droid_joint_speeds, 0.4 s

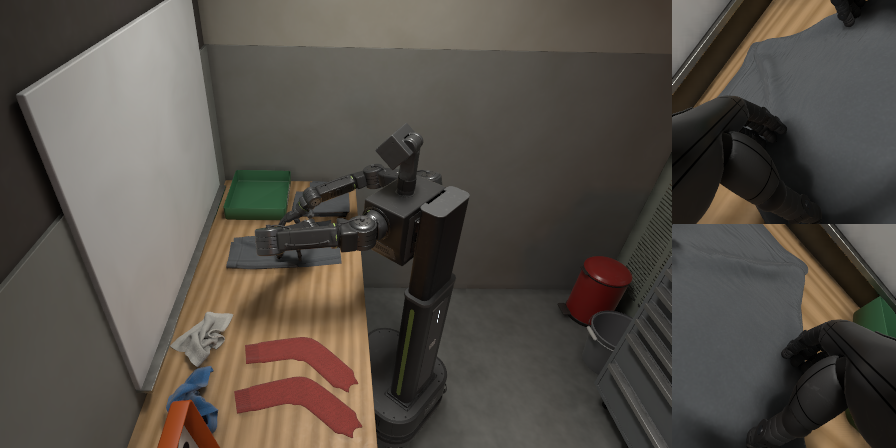R joints 73 12 -93 76 58 -46 29, 570 79 20, -1 0 -100, 71 70 -1, 72, tips 12 -3 104, 18 81 105, 3 81 106, -10 82 102, -24 82 89. L joints 88 51 -120 128 32 -79 116, 445 203 20, 0 -1 -100, -92 -39 0, 72, tips 13 3 105, 18 -82 106, 3 -82 105, -11 -82 102, -24 -83 89. Torso joints 685. Base. Camera -645 1173 1254, 53 -61 -59, -74 -67 2

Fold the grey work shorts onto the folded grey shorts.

[0.00, 0.00, 0.00, -0.01, 0.00, 0.00, -0.01, 0.11, 0.000, 0.000, 0.000, 0.000, 0.000, 0.000, 0.000, 0.000, 0.000, 0.000, 0.000, 0.000, 0.000, 0.000, 0.000, -0.01, -0.01, 0.00, 0.00, -0.01, 0.00, 0.01, 0.33, 0.000, -0.035, 0.003, 0.000, 0.017, 0.003, 0.000, 0.008, -0.001, 0.001, 0.012, 0.000, 0.000, 0.012, 0.004, 0.000, 0.000, 0.000, 0.000]
